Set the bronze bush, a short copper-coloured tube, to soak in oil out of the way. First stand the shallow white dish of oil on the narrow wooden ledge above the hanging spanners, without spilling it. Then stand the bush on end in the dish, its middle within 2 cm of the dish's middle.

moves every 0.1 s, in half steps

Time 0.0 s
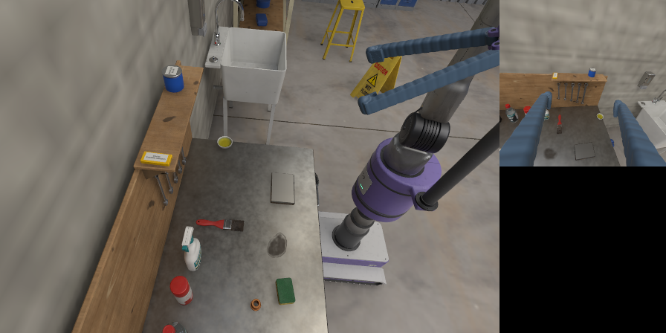C552 R583611411423557530534496594190e701561480

R500498500
R493500507
R480502519
R466508534
R451520546
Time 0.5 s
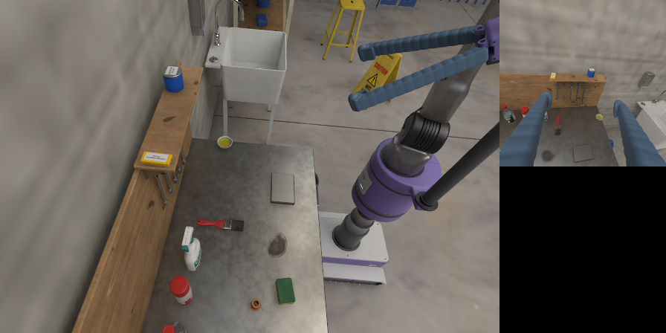C552 R578613416424557530534496594190e704561481

R444532553500502500500
R446542557
R446550555498502500491
R449556559
R449564559498502500485
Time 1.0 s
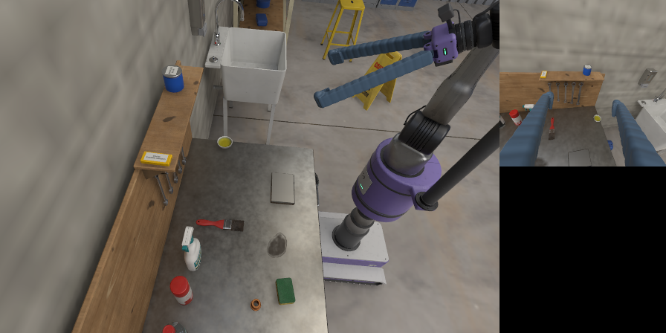C552 R563627432425559531536496593176e715562478

R451570558498504500500
R451574558498506500493
R452578556500506498500
R454580556500506498494
R456582556498508498500
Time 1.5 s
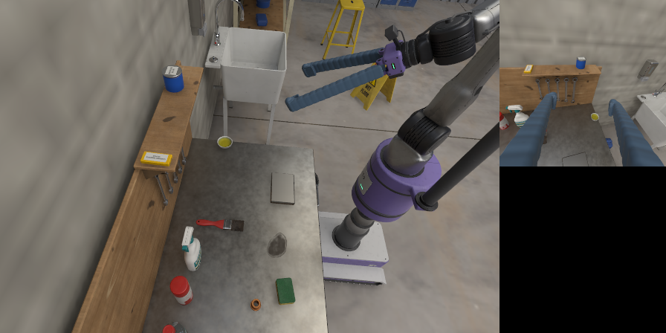C552 R549649448428561534541497591162e717561466

R458584555498508496493
R458584553498506496500
R458586551498508498494
R460584553498508498500
R460586549498508496493
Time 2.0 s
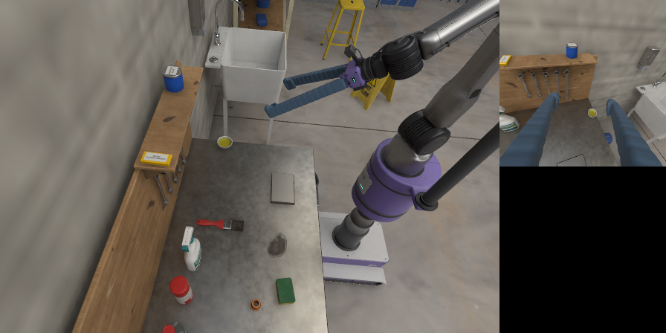C552 R538672463433564537547499588144e703558454

R462588551498510496500
R462586551498510498493
R464588549498508496500
R464588549498508496494
R464590549498508498500
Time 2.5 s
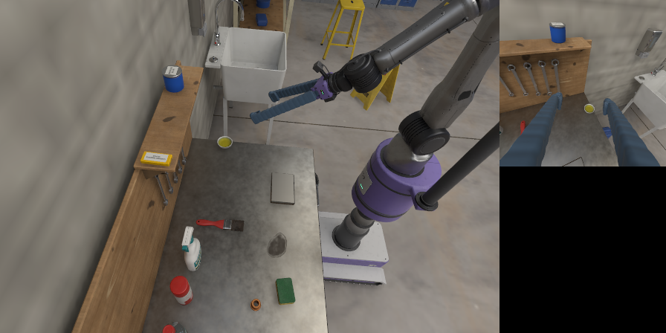C552 R527697477439568540554500584128e679558448

R463590547500508498496
R465590546500508496500
R465590546498508496500
R465590546498506498500
R465588546498506498500
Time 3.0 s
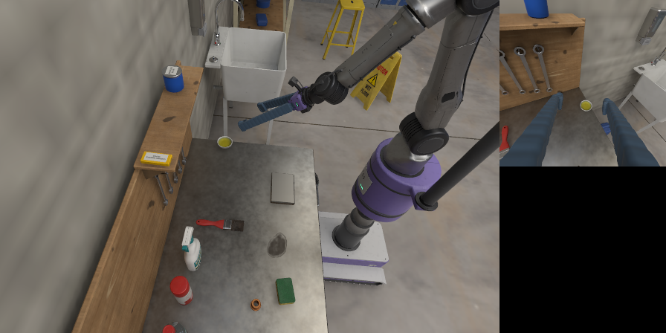C552 R517723490444571542560500580124e649563448

R467588544498506498500
R467588544500506498500
R467590544500504500500
R467590542498504500500
R467588542
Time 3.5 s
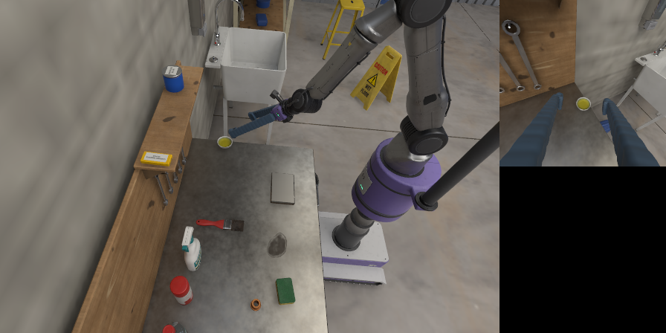C552 R507748502447573543564500577124e620576453

R467588542500502500500
R467588540
R465590541
R467590540500500502500
R466588538
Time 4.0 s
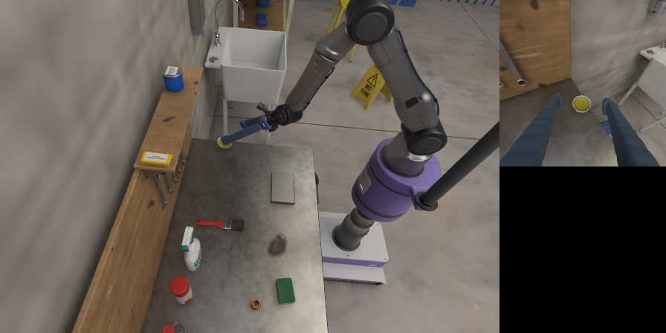C552 R497774514448574544565500576124e595594461

R466586536
R468582532
R475564525
R482542516
R493518507
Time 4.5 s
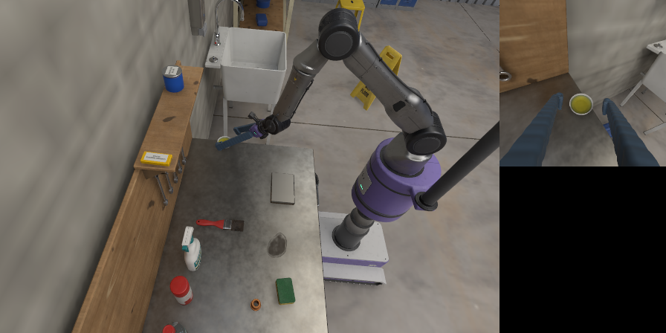C552 R490793521448573544564500577124e579612468

R498502502500500500500
R502496500
hold
hold
hold
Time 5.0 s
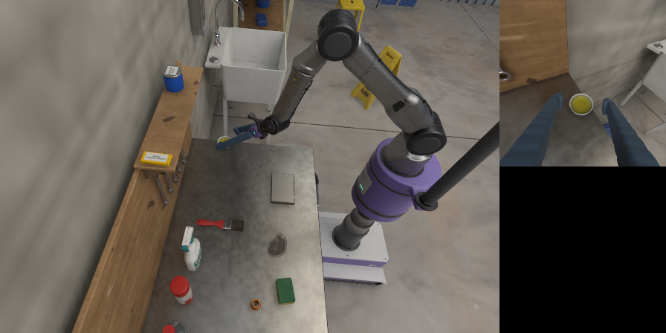C552 R490793521448573544564500577124e578613469

R502494500
R504492502
hold
hold
hold
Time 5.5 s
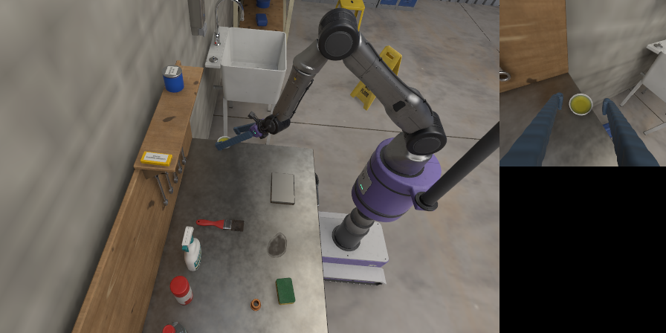C552 R490792521448573544564500577124e579612469

R496504500
R491514505500500500492
R485526510
R483534512500500502488
R483532510
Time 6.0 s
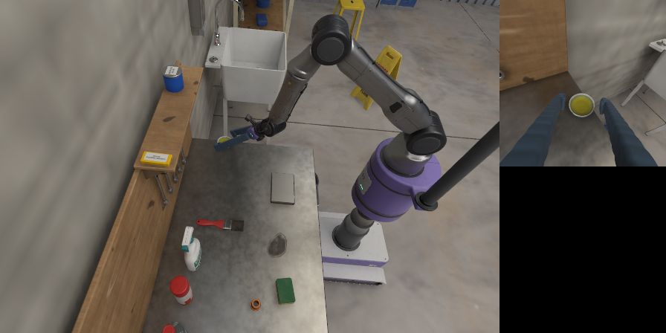C552 R486800523448573544565500576107e575618470

R489524507
R497512504
hold
R502496500500500500500
hold
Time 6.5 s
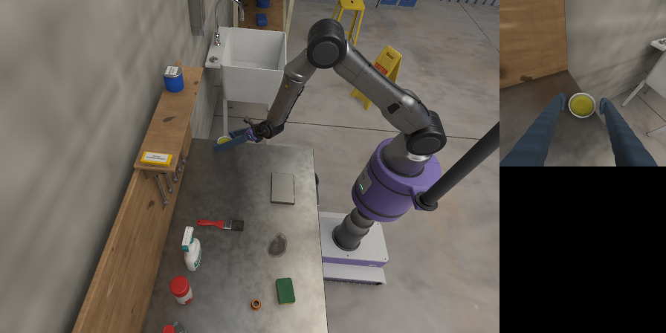C552 R485802524448573544565500576107e572622471

hold
R500496500500500500468
hold
R502496500
hold
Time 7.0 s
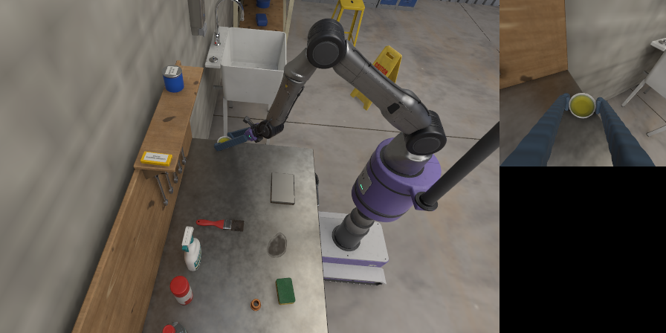C552 R485802524448573544565500576082e572622471

R504494500
R504484498
R505468493500500500490
R510450487
R512434482
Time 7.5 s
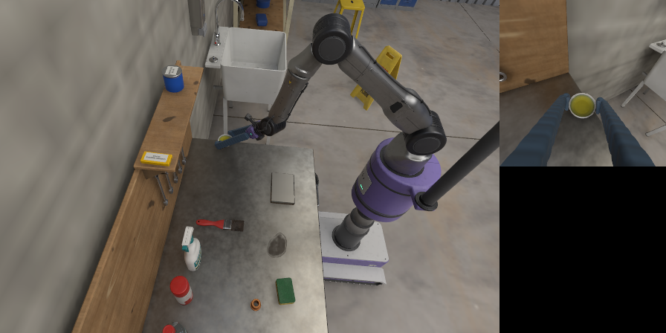C552 R486795522448573544564500576082e576617470

R513416474
R514404464500498500500
R513398456500496500500
R508396453500496500500
R506398451500494498500
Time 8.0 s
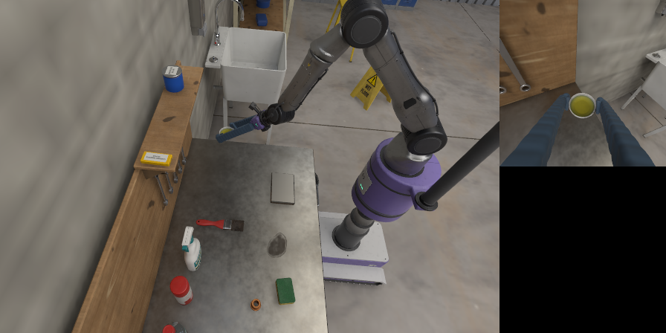C552 R489769511446573542562500578082e592597462

R506398449500492500500
R504398449500492500500
R502398447500492500500
R500400446500490500500
R500400446500488500500
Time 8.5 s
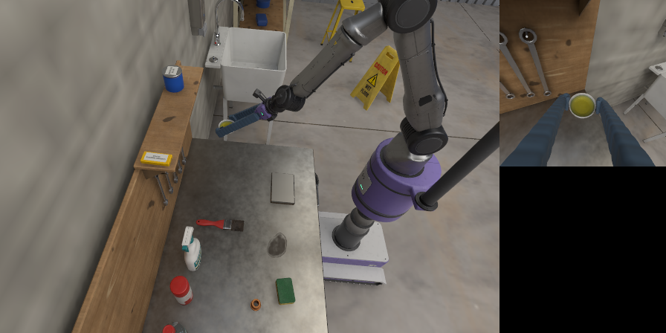C552 R489742497443573538555499583082e613580454

R497400444498488500500
R493400442498488500500
R491402443500488502500
R489402443500488502500
R489404441500488500500
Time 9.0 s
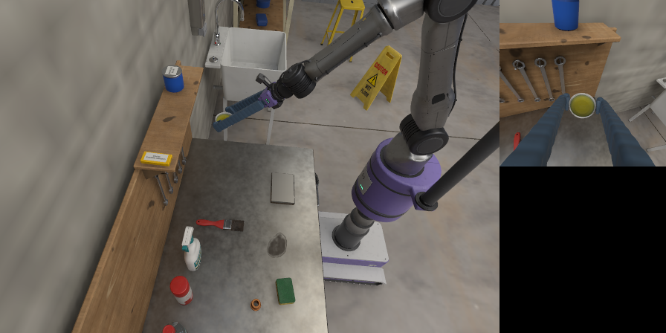C552 R487716480440573532546500589082e632570449

R487404441500488500500
R483406440498488502500
R481406440498488502500
R479406440500488500500
R474410439500488500500
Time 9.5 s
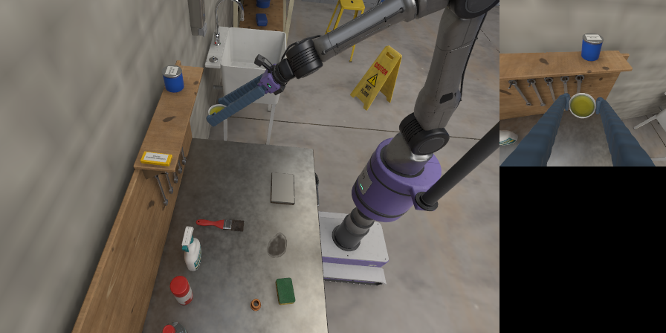C552 R482691463437574525537499593082e644565446

R468412437500488502500
R464412438498490504500
R460416436498492502500
R454424435500492502500
R448434440500494504500
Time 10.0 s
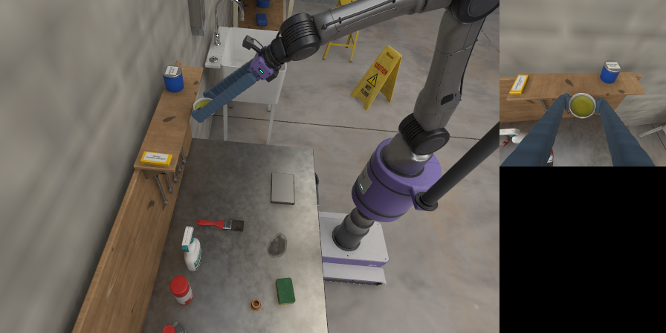C552 R470669446436574520529499596082e642566442

R445442442498494504500
R437452447
R432468452
R426488456500498504500
R429504464
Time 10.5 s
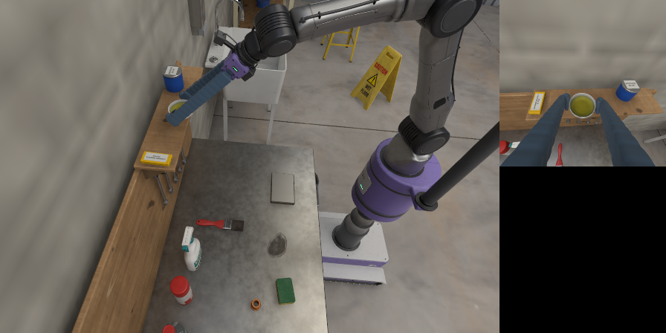C552 R452662432436575519527499596082e627573436

R435518476
R444528483
R458528489
R473520495
R490508497
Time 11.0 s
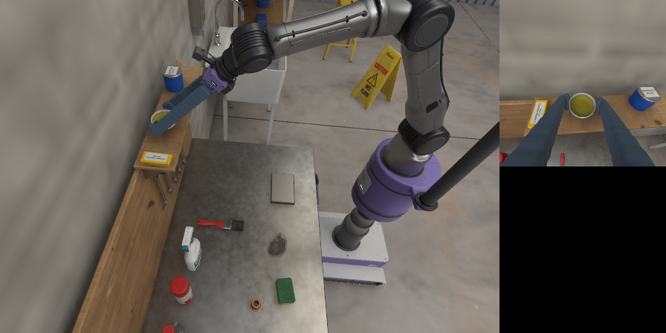C552 R439669429435573519527500596082e613581432

hold
hold
hold
hold
hold
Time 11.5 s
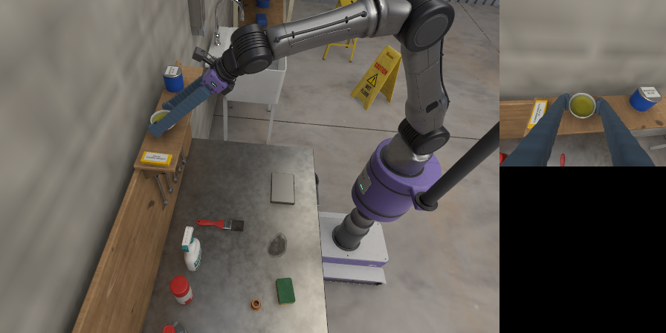C552 R439670429435573518527500596082e613581432

R504496500
R506500499
R508504499
R508506499
R508506501
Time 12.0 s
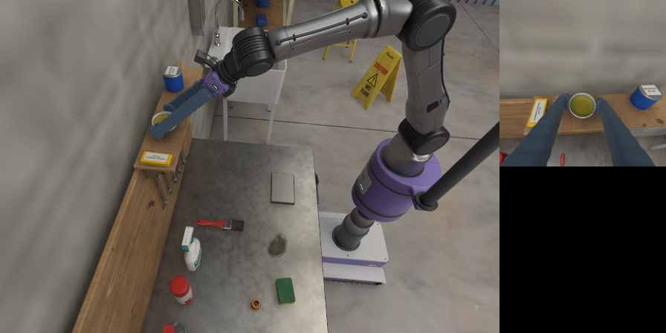C552 R440671428434573518527500596082e614581432

R506506501
R502506500
R502506500
R502506500
R504502500
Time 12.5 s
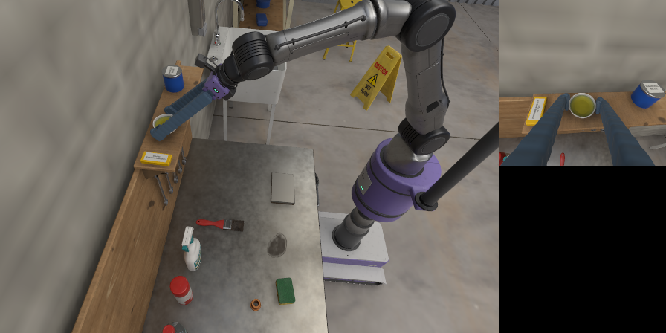C552 R440674429434573518527500596082e614581432

R504504500
R502496500
hold
hold
hold
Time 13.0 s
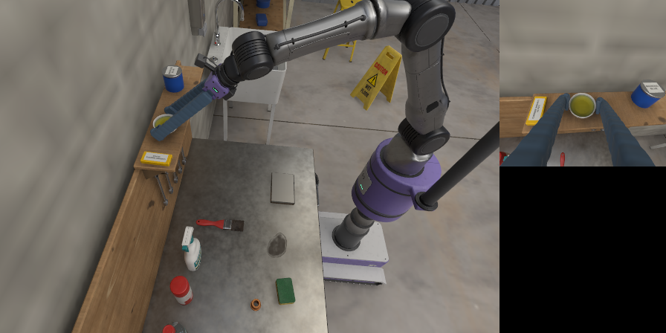C552 R440674429435573518527500596082e613581432

hold
hold
R502496500500500500533
hold
hold
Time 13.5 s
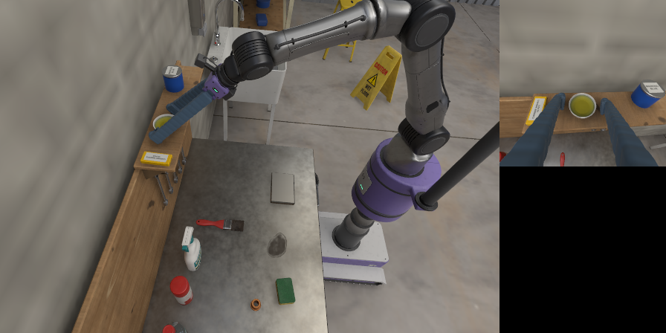C552 R440674429435573518527500596115e613581432

hold
R506494499
R518488496
R535480490
R560474477
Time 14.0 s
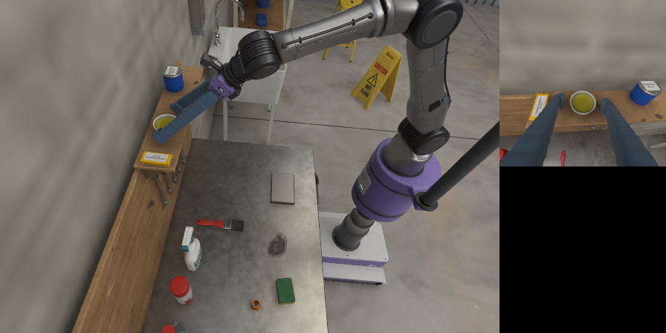C552 R445672427434573518527500596115e617579432

R578472464
R587484449
R587500439
R580518432
R574530429
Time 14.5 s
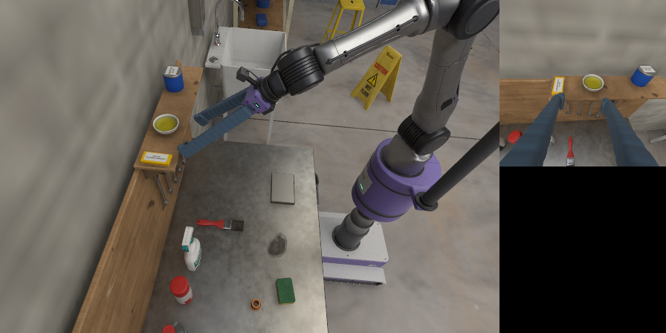C552 R467672411433572519527500596115e634570429

R568542425500496496500
R563550424500494496497
R560556426498494496500
R556560427498492498493
R554562427498490498500
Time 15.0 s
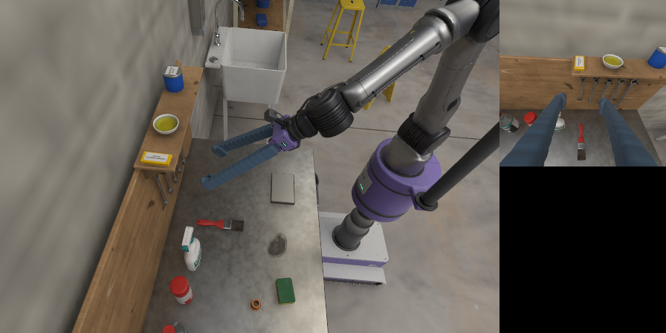C552 R483687390432572516522499598106e641569423

R554564427498488496492
R552568429498488496500
R548570432500488496493
R548570430500486496500
R548572430498486496492
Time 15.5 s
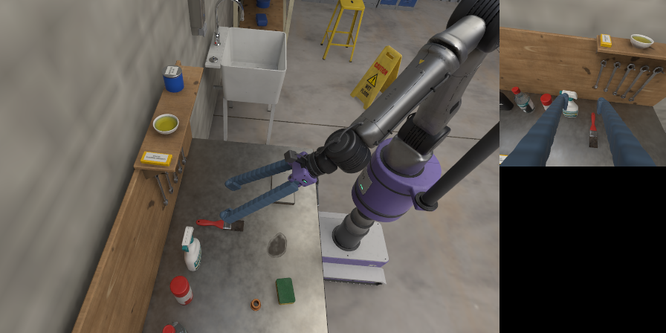C552 R496707370432572508511499599086e642570415

R546572434498486498500
R544574432498484498493
R544576430498486496500
R544574434498486496492
R544576434500486498500
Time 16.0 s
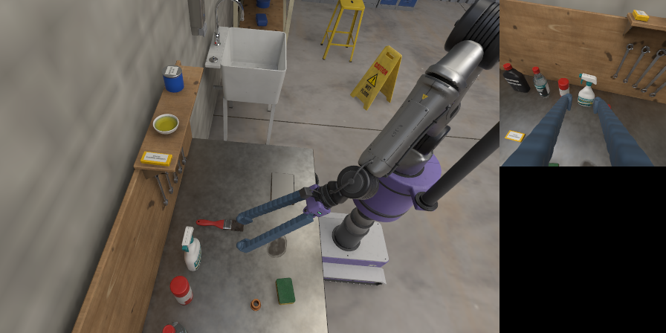C552 R508728352431573499498500600068e639575405

R541578437500486498497
R539580437498488498500
R539580437498488498500
R539580437498488498500
R537580437498490498500
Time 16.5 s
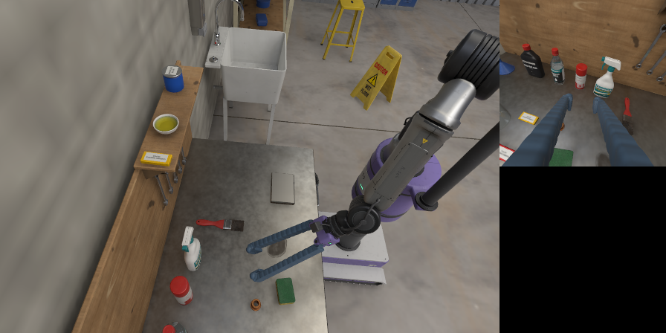C552 R518751334432573492488500599065e633584389

R533582440500492498500
R531584442500494500500
R527586442498496500500
R524586445
R516588450498498498500
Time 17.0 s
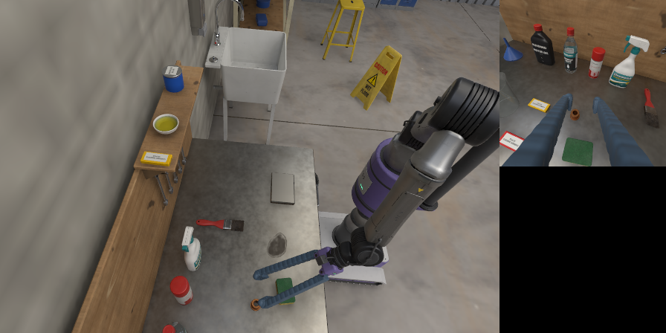C552 R525775318432573490485499599065e628600369

R509586457
R499570472
R494548487
R495520495
hold
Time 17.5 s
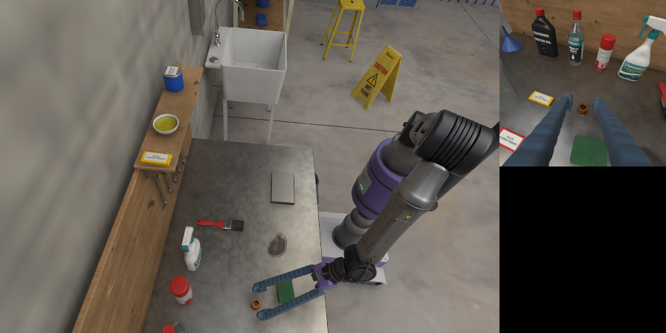C552 R524790312433573490485500599065e622614358

R502496500
hold
hold
hold
R496506502
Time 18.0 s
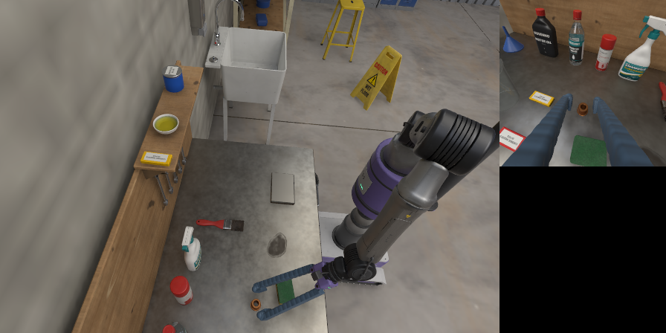C552 R524790312433573489484500599065e622614358

R490518503500500500494
R484532502
R480540502500498500489
R480538500
R484528498
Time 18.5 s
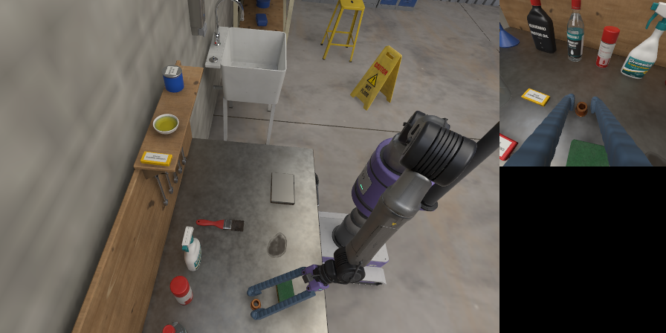C552 R519800313433574489484500599052e616621356

R494514499
hold
hold
R502498500500500500475
hold
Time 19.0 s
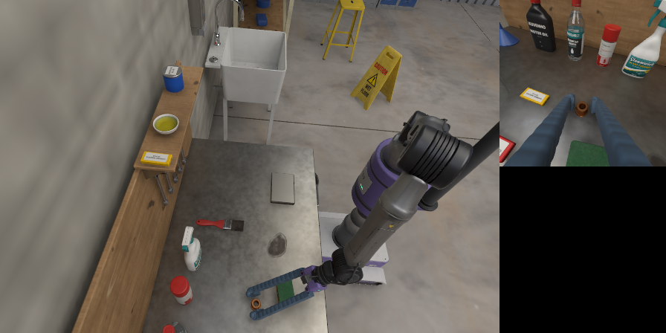C552 R519801313433573489484500599043e615623355

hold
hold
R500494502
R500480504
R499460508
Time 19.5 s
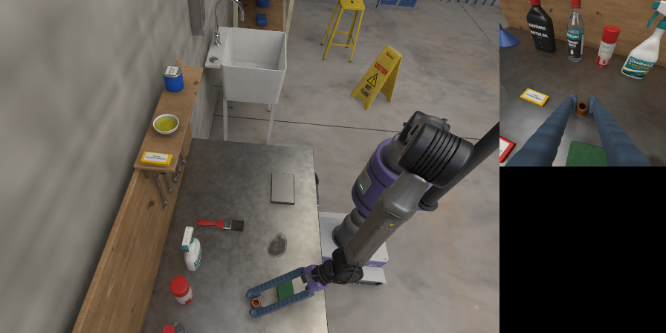C552 R519799313433573489483500599036e615622356

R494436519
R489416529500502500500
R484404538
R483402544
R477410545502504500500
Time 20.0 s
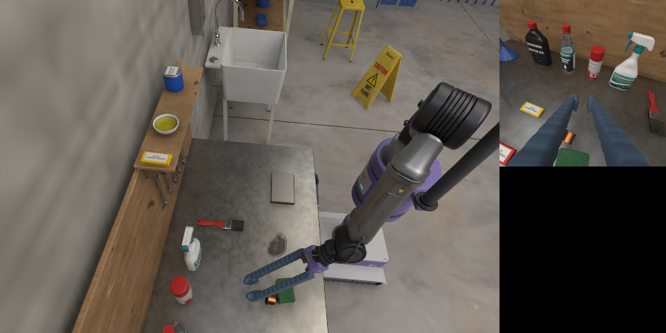C552 R515775323433573489484501599027e620605370

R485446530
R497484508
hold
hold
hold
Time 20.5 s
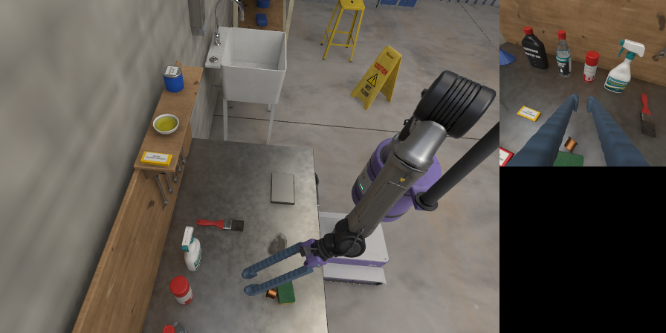C552 R513771325433573490486500599027e621600375

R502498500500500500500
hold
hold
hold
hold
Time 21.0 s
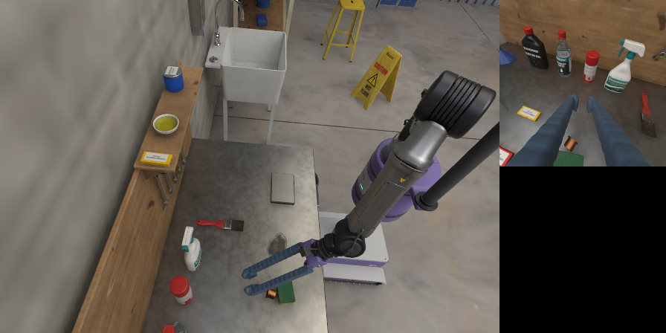C552 R513772325433574490486500599027e621600375

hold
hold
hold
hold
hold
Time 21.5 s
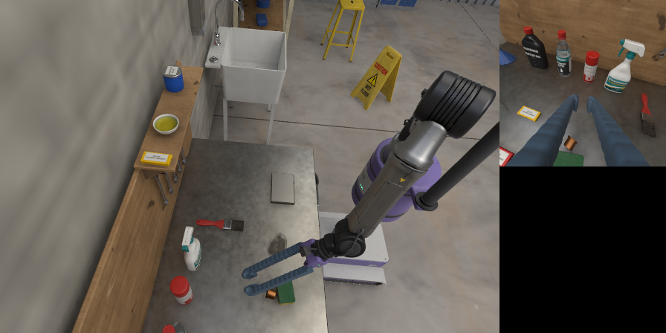C552 R513772325433574490486500599027e621600375

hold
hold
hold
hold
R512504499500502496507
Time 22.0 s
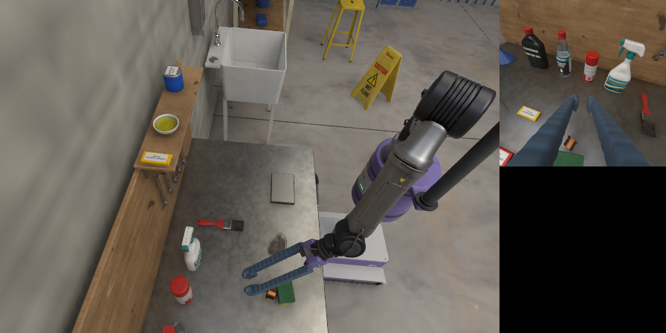C552 R514772325433574491486500599027e621600375

R524512499499504492515
R526514499501508488500
R524514499500512484500
R524516497500514482506
R520514498500512482500
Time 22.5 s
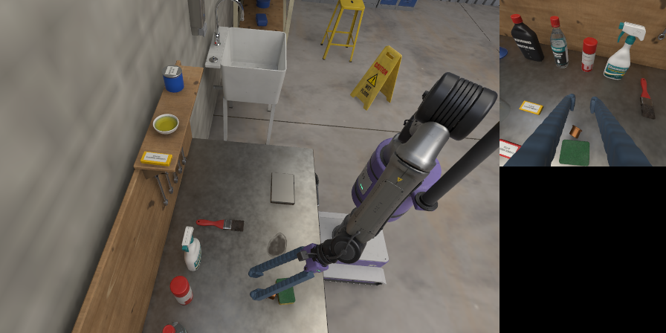C552 R520777325443582496496501600048e622601373

R518510498500512482500
R516510500498512482504
R516512500498512482500
R514512500500512482500
R516512500500512480500
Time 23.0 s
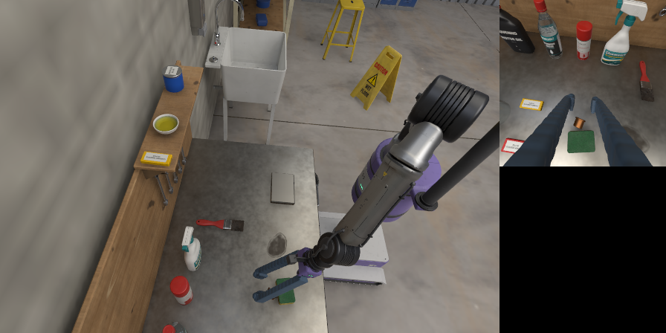C552 R524781324458591502508502600052e619603374

R518516498497514478500
R520520498497516478500
R524528499499516476500
R528534497499516476500
R526534495498510484500
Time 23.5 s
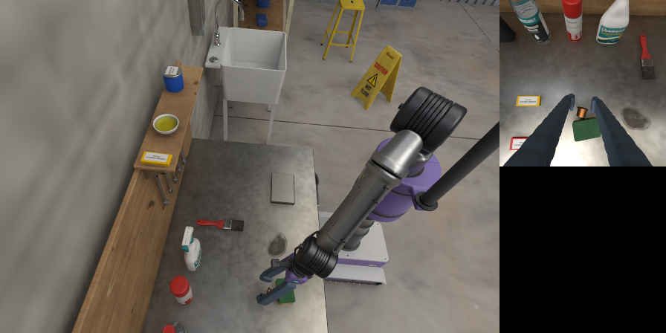C552 R530789323478597505522500597052e611610372

R522530497499504494500
R512514499
hold
hold
hold
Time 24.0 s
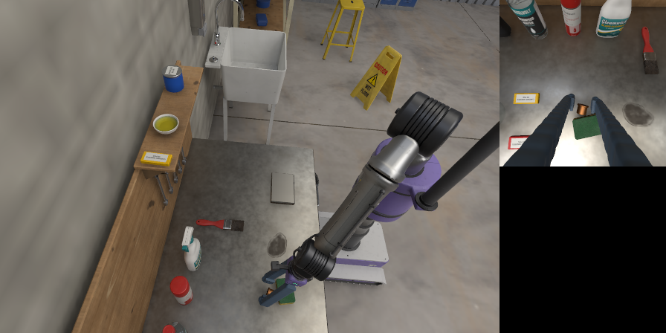C552 R532792323479598505523500597052e610612371

R504506500500498498500
R504518502
R504532502500494500500
R508538501498492500500
R512536501498494500500
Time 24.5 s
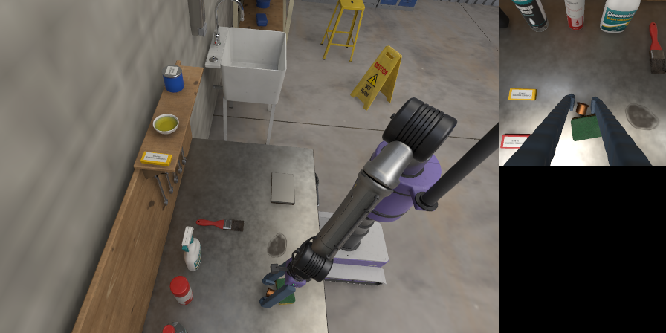C552 R534800323480598504519500598052e608616369

R512534501
R518524498
R522512497
hold
R506498499
